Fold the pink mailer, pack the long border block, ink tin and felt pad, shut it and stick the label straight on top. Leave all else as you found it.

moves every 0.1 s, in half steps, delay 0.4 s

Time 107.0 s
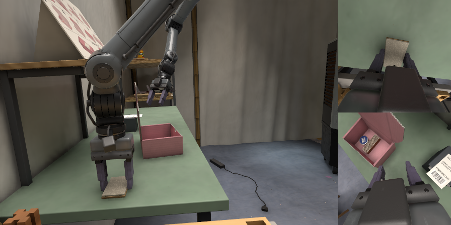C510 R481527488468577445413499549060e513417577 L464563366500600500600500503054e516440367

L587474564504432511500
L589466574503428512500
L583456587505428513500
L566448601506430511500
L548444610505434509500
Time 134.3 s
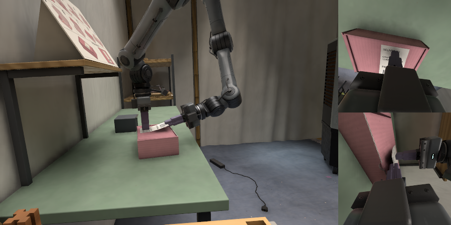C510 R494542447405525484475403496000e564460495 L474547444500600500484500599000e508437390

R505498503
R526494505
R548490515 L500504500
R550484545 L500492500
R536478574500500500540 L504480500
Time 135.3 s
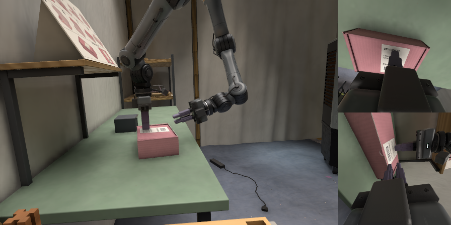C510 R504538459405526485474403496012e573461516 L475544444500600500484500599000e509438387

R492482589e512472578 L497504501
R494486579e515472562 L503490499
R497488558 L506478501
R496492529 L522484504
R496498509 L543502507
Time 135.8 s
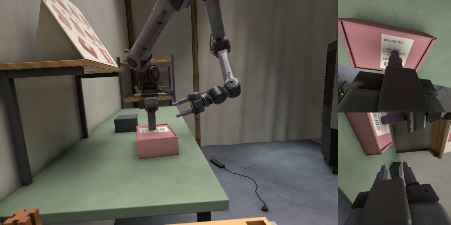C510 R504533481405526485474403496052e573457536 L480547445500600500484500599000e510439387

L538518504
L513522501
L498514499
R500500500 L497502501
L500490500
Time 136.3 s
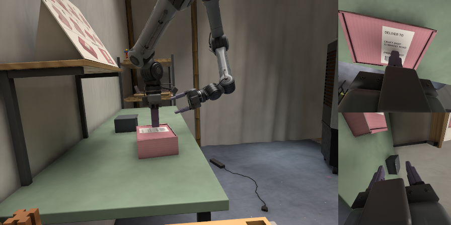C510 R503531494405526484475403496060e575452547 L486545446500600500484500599000e511440384

L504476502
L522484504
L543502507e509508491
L535518505
L510522502
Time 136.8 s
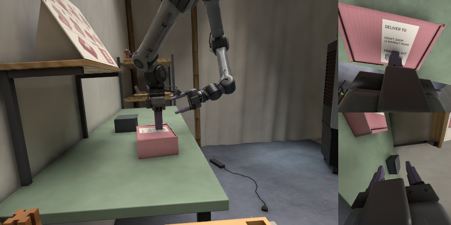C510 R503531494405526485475403496060e575453546 L487547446500600500484500599000e512441385

L498514499
L500506500
hold
hold
hold
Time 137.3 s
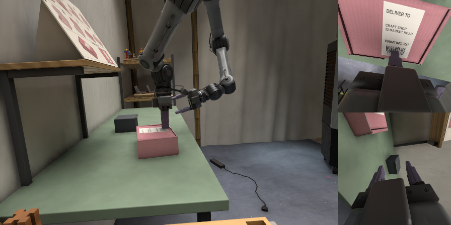C510 R503531494405526485475403496060e575453547 L494547447500600500484500599000e514442383

hold
R499500502
hold
R499500502
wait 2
L500484500
L502464496
L505446485
L511438467500500500540
L516444450500500500540e499480436
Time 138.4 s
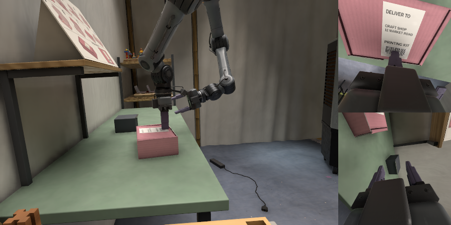C510 R503531494405526485475403496060e575453547 L494547447500600500484500599000e514442383

L521454439500500500540
L525464432501500498540
L524470429501500498540
L521478439498500499540
L516486455498500499528
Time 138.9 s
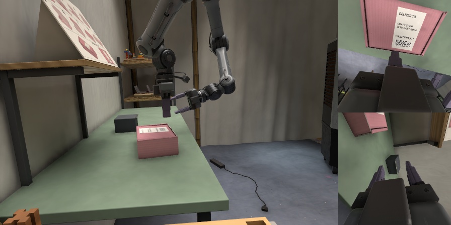C510 R503531494405526485475403496060e575453547 L496533439499600500484499599000e513439372

L509494476
hold
hold
hold
hold
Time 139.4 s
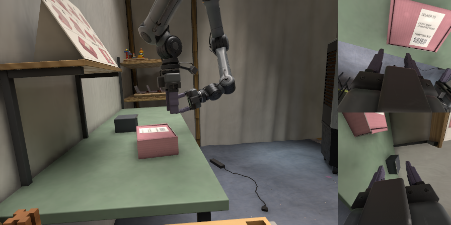C510 R503531494405526485475403496060e575452547 L502526423500600500484500599060e518435354

hold
hold
hold
hold
hold
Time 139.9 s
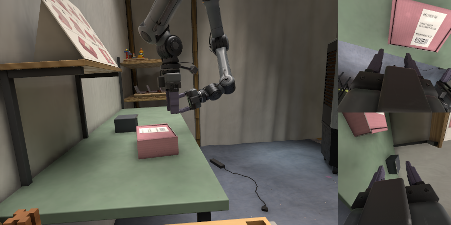C510 R503531494405526485475403496060e575452546 L502526423500600500484500599060e518435354

hold
hold
hold
hold
hold
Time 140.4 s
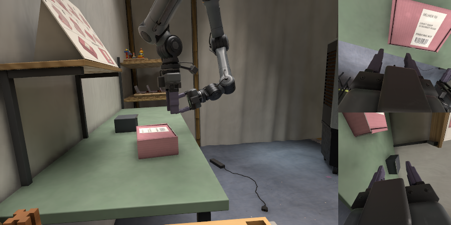C510 R503531494405526485475403496060e575452546 L502526423500600500484500599060e518435354

done
